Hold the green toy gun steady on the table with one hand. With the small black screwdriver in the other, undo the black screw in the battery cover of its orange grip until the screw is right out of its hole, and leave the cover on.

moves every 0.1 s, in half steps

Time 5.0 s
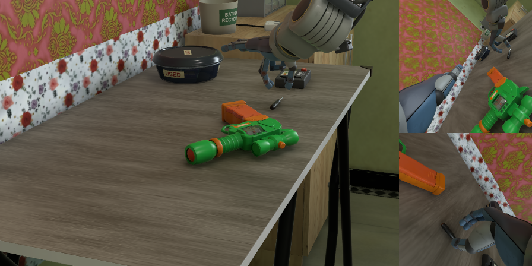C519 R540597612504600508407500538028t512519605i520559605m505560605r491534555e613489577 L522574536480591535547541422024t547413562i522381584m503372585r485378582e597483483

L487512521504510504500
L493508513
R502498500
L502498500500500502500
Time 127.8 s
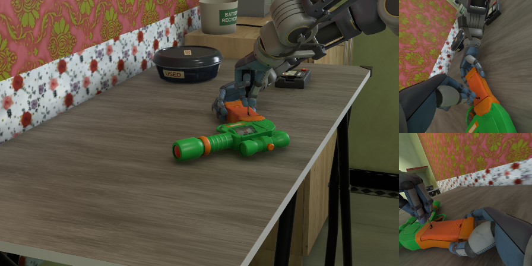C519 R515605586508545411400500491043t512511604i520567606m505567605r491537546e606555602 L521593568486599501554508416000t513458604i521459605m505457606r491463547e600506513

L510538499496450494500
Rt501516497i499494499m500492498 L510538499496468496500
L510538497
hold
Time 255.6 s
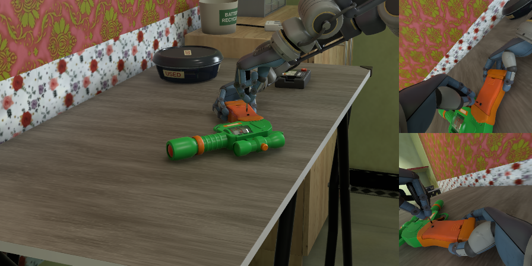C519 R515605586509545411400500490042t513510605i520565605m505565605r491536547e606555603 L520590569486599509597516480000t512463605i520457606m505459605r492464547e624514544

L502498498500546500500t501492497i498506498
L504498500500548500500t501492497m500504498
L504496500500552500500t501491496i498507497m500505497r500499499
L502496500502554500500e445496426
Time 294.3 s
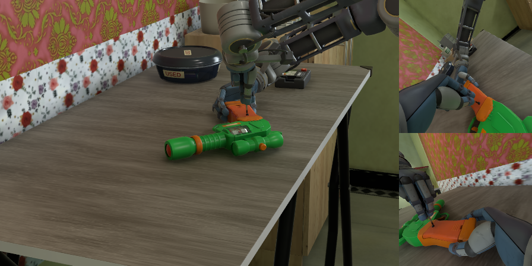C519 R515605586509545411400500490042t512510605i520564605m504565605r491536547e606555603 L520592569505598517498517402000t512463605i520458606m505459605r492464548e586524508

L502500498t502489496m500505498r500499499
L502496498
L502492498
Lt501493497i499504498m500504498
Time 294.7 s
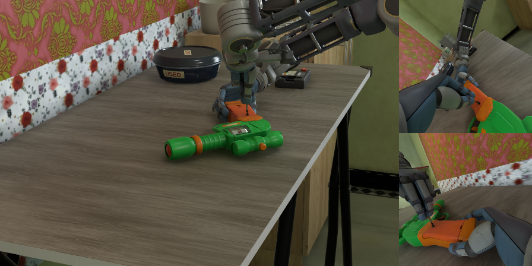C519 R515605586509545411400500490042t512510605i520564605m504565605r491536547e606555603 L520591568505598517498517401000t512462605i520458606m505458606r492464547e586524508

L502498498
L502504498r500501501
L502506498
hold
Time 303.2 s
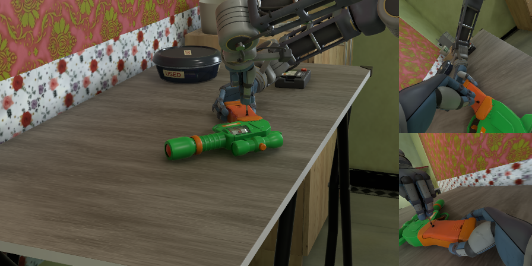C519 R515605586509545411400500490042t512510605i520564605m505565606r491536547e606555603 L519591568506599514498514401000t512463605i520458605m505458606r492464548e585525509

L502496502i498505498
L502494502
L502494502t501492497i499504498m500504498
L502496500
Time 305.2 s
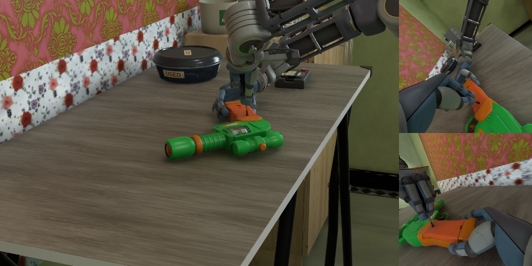C519 R515605586509545411400500490042t512510605i520564605m505565606r491536547e606555603 L520592568503598517514517402000t512463605i520459605m505459604r491464547e589519509

L510538497496448496500
L510538497496448496500
L510538497496448496500
L510538497496448496500
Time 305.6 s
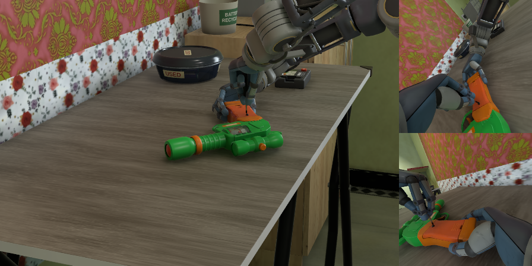C519 R515605586509545411400500490042t512510605i520564605m505565606r491536547e606556602 L520592569497598517550516415000t512463605i520459605m505459605r491464547e596510510

L510538497496452496500
R502496500 L510538495496470496500
L510538493496488496500
hold
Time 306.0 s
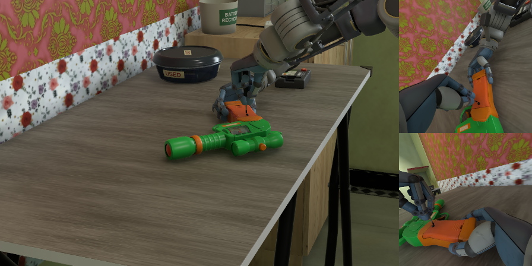C519 R515605586509545411400500490042t512510605i520564605m505565606r491536547e606555603 L520592569493598516568516429000t512462604i520459605m505459605r491464547e600506512

hold
L506524496498500498500
L504512498500500498500
L502504498500500498500
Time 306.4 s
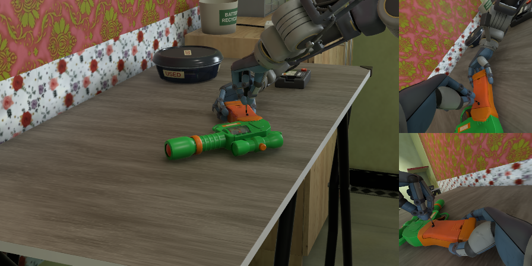C519 R515605586509545411400500490042t512510605i520564605m505565606r491536547e606555603 L520592569493598516569517429000t512462604i520459605m505458605r491464547e600506512

L502496498500500500500
L502490500
L502486500500502500500t502491497i499504498m500505498
L502488498500512500500t502493498i499503499m500504499
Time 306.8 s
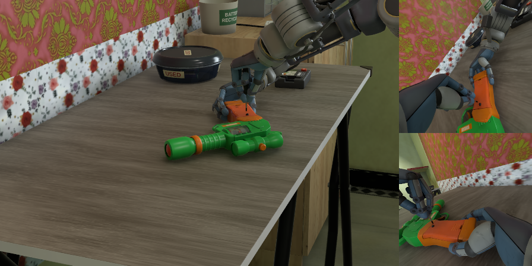C519 R515605586509545411400500490042t512510605i520564605m505565606r491536547e606555603 L520590569493598516568517429000t512462604i520459605m505458605r491464547e601505512

L502494498500522500500m500504498r500500501
L500496498500530500500
L500498498500538500500m499505497r500501501e478524496
L500498498500542500500
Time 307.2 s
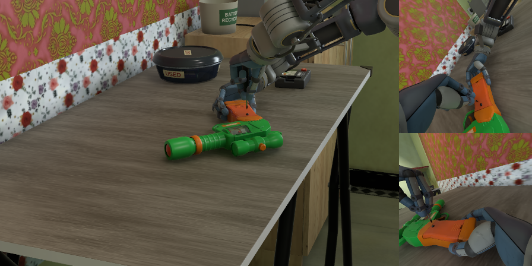C519 R515605586509545411400500490042t512510605i520564605m505565606r491536547e606555603 L520589569497598517551517415000t512462605i520458606m506458606r491464548e598508510

L500498496500542500500
L500498496500542500500
L500498498500540500500m500504498
L500498500502536500500
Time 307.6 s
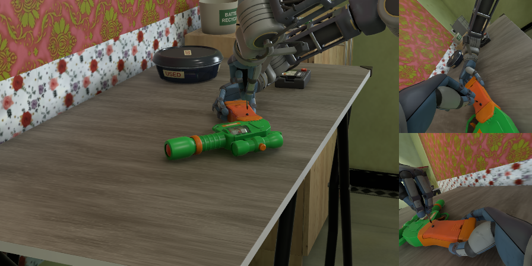C519 R515605586509545411400500490042t512510605i520564605m505565606r491536547e606555603 L520589568502598517522516404000t512462605i520458606m505458606r491464548e591515509

L500498500502534500500
L500500498500528500500
L502500498500520500500
L502498500500512500500
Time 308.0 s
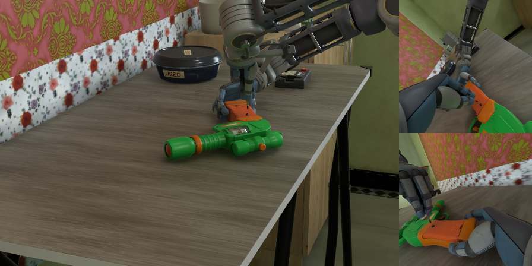C519 R515605586509545411400500490042t512510605i520564605m505565606r491536547e606555603 L520590568506598517501517401000t512462605i520458606m505458606r491464548e586523508

L500498500500506500500
L502498500
hold
hold
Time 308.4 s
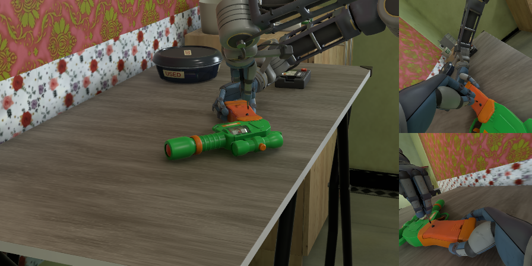C519 R515605586509545411400500490042t512510605i520564605m505565606r491536547e606555603 L520589569507598517498517401000t512462605i520458606m505458606r491464548e586524508

hold
L502502498498500502500
L500506496496500506500
L500506496
L502504498
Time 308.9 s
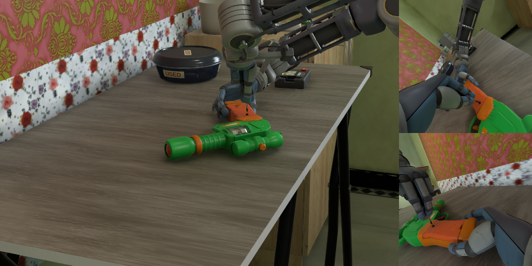C519 R515605586509545411400500490042t512510605i520564605m505565606r491536547e606555603 L519591568504599515498515401000t512462605i520458606m505458606r491464548e586524509

L502504500
L502504500498500500500
hold
L502502498
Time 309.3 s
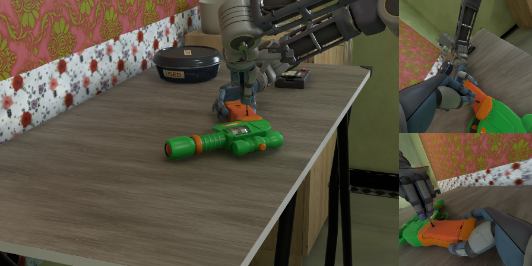C519 R515605586509545411400500490042t512510605i520564605m505565606r491536547e606555603 L519592568504599514498514401000t512462605i520458606m505458606r491464548e586524509

Lt502492497i498505498m499505497
Rt502515498i499493499m500491497 Lt502491497m499506497
Lt502490496r500499499
hold
Rt502517498i499492499
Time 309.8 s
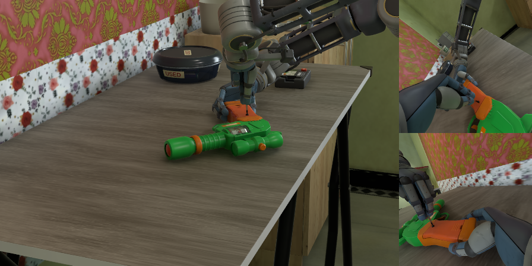C519 R515605586509545411400500490042t512510605i520564605m505565605r491536547e606555603 L519592568504599514498514401000t512461604i520458605m505458606r491464547e586524509

L502508498
Rt502518498m500490498 L504514498498500498500
L504522498
L506530498496496498500
Rt502516498 L506534498496478498500i499505498
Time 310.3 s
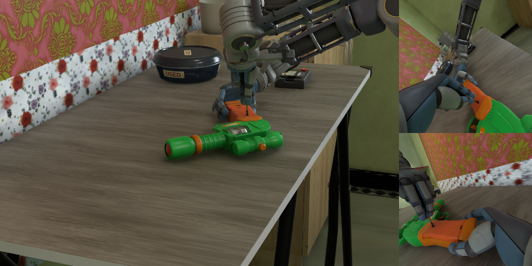C519 R515605586509545411400500490042t512510605i520565605m505565606r491536547e606555603 L520592568504599514501514401000t511461604i520459605m505458605r491464547e586524509

L508538497496458498500
Rt502515498m500491498 L510538497496450498500e529460514
Ri500493499 L510538497496448496500e529468518
Rt502514498 L510538497496448496500e527474516
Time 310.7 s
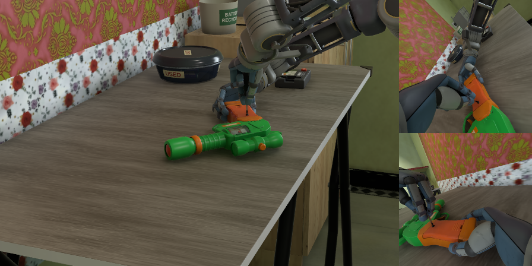C519 R515605586509545411400500490042t512510605i520565605m505565606r491536547e606555603 L520592569498599514537514408000t511461604i520459605m504459605r491464547e594513510

L510538497496446496500e525478518
L510538495496446496500e526484522
L510538495496452498500e522492525
L510538495496470496500
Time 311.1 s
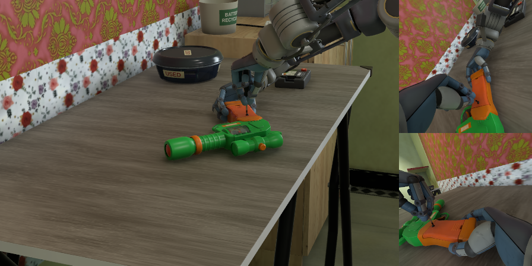C519 R515605586509545411400500490042t512510605i520564605m505565606r491536547e606556603 L520592569493599513567514427000t512461604i521459605m505459605r491464547e601506514

Rt501515498 L508538495496488496500
hold
hold
L506524496498500496500
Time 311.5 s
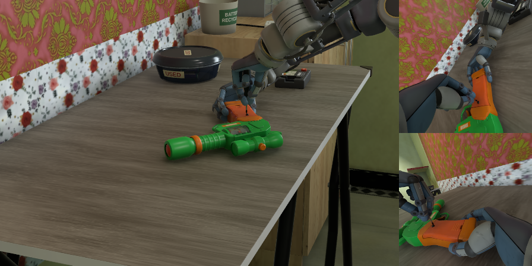C519 R515605586509545411400500490042t512510604i520564605m505565606r491536547e606555603 L520592569493599512568514428000t512461604i521459605m504459605r491464547e602506515

L504512498500500498500
L502504498
L502496498
L500492500500500500500
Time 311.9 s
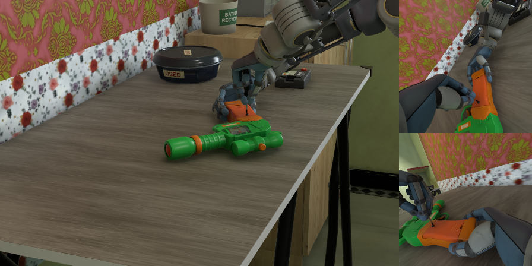C519 R515605586509545411400500490042t512510605i520564605m505565606r491536547e606555603 L520591569493599512568513428000t512461604i521458605m504458606r491464547e602506515

L500488500t501493498m500504498
L502488498500510500500t501494498i498504499
L502490498500522500500
L500496498500530500500r500501501
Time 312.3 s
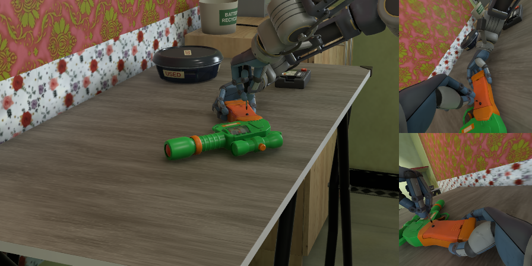C519 R515604586509545411400500490042t512510605i520564605m505565606r491536547e606555603 L520590569494599513560514421000t512461604i521457606m504458606r491464547e602506513

L500498496500538500500
L500498496502542500500
L500498498502542500500
L500498498500542500500
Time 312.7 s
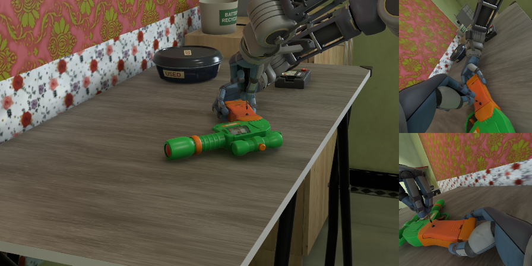C519 R515605586509545411400500490042t512510605i520564605m505565606r491536547e606555603 L520590568499599514533514407000t512461604i521457606m504458606r491464548e595511510

L500498498500540500500
L500498498500538500500
L500498498500534500500
L500500500500526500500
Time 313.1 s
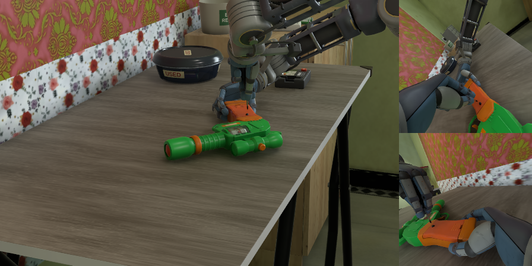C519 R515605586509545411400500490042t512510605i520564605m505565606r491536547e606555603 L520589568503599514506514401000t512461604i521457606m504458606r491464548e589519509

L500500498500518500500
L502498498500512500500
L502498500502506500500
hold
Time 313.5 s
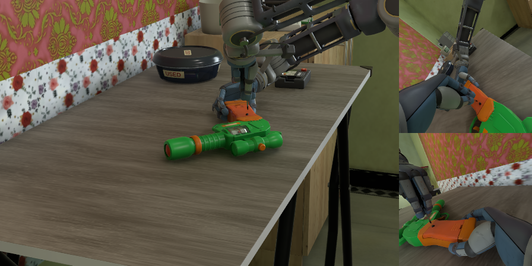C519 R515605586509545411400500490042t512510605i520564605m505565606r491536547e606555603 L520590568504599514498514401000t512461604i521457606m504458606r491464548e587523509

L502498500500500500500
hold
hold
L500502496498500500500
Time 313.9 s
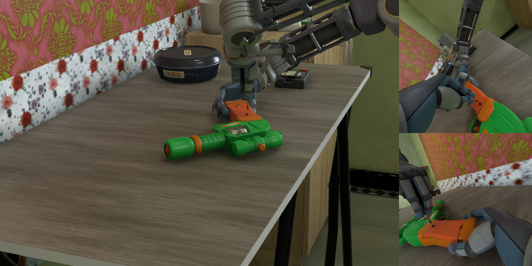C519 R515605586509545411400500490042t512510605i520564605m505565606r491536547e606555603 L520590568504599514498514401000t512461604i521457606m504458606r491464548e587523509

L498504496
L500504498498500500500
L502504498
L502506498
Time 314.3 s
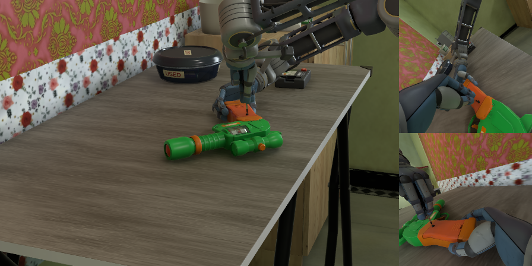C519 R515605586509545411400500490042t512510605i520564605m505565606r491536547e606555603 L519591568504599512498512401000t512461604i521457606m504458606r491464548e586524509

L502506498
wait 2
Lt502493498i498506498
Lt502492497i498507497m500505497r500499499
Lt502491497
hold
